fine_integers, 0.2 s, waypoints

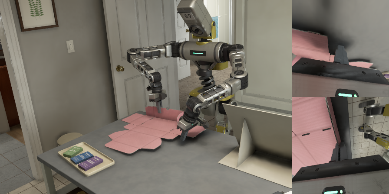R 395 -92 916, 0 10 -99, -100 -3 0, 3. L 567 205 886, 0 -37 -93, 100 2 0, 0. Base. Camera 1630 1032 1561, -67 -67 -31, -68 72 -9
39474,-9159,91617,-21996,21370,1057,299,56674,20495,88645,19964,20308,-3862,0,0,0,0

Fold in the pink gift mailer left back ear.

39522,-9284,91558,-21797,21241,1452,0,56717,19768,87945,19952,20313,-3845,28,8,-11,-2
